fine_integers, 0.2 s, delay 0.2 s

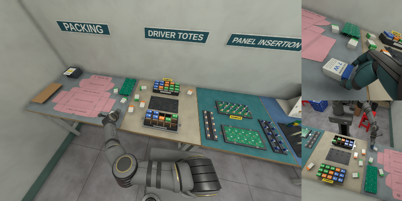R 409 495 25, 16 39 -91, 93 -37 0, 22, tips 13 14 105, 12 62 106, 6 37 61. Base. Camera 14 169 751, 62 7 -78, 12 -99 0
40891,49470,2548,-23535,-16049,-5239,2235,1265,1446,10469,1246,6230,10573,561,3652,6115,0,0,0

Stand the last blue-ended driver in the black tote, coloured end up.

40788,48017,10176,-22308,-17655,-4734,735,1354,1759,10434,1254,5846,10461,561,3652,5915,0,0,0
